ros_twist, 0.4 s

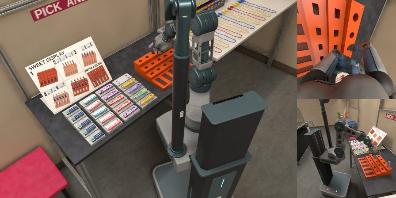R 620 19 988, 52 22 -83, 85 -25 47, 0, tips 0 23 127, 22 0 157, 0 -18 95, -22 0 157. Base. Camera -615 425 1875, 68 -18 -71, -31 -95 -6

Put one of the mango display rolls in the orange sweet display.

twist: {linear: {x: -0.067, y: 0.115, z: -0.015}, angular: {x: 0.19, y: 0.54, z: -0.40}}
gripper: {position: 0.000}
thumb: {thumb_x: 0.000, thumb_y: 0.000, thumb_z: 0.000}
index: {index_x: 0.000, index_y: 0.000, index_z: 0.000}
middle: {middle_x: 0.000, middle_y: 0.000, middle_z: 0.000}
ring: {ring_x: 0.000, ring_y: 0.000, ring_z: 0.000}
cmd_vel: {linear: {x: 0.000, y: 0.000}, angular: {z: 0.000}}
